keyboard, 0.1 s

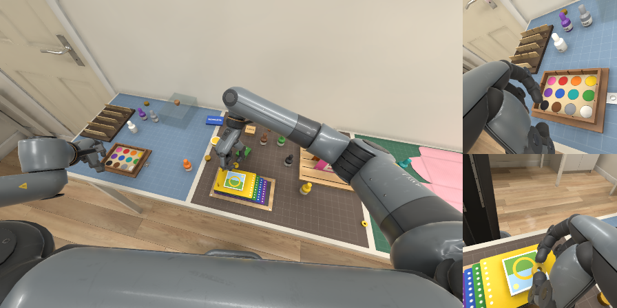R 14 531 310, 31 90 -31, -82 9 -57, 4, tips 17 31 107, 25 59 109, 6 44 66, -13 42 58. L -440 510 312, 0 100 -1, 47 -1 -88, 15, tips 18 -24 107, 26 -68 109, 6 -44 75, -13 -40 66. Base. Head 4 56. Camera 641, 0 83 56, 100 0 0

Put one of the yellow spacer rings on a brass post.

R> a10 f7 w2 q1 x4
